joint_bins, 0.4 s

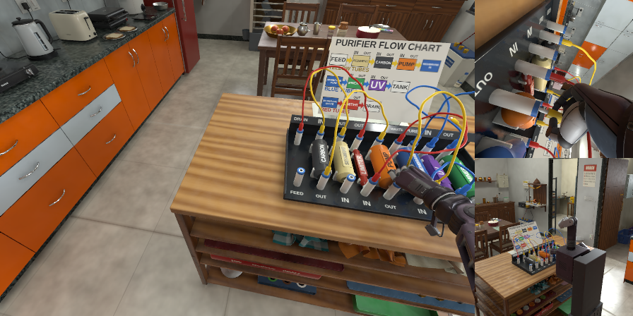R joints 27 43 -11 61 115 -34 -143, 632 -394 107, 88 -25 -40, 34 92 18, 2, tips 12 29 90, 16 49 92, 5 38 53, -9 36 47, -18 35 43. Torso joints 745. Base. Head 10 46. Camera 129 12 607, 69 12 -72, 18 -98 0

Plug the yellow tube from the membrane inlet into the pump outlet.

121 125 137 131 133 128 119 0 129 129 128 128 128 128 128 128 128 128 128 128 128 128 128 128 128 128 128 128 128
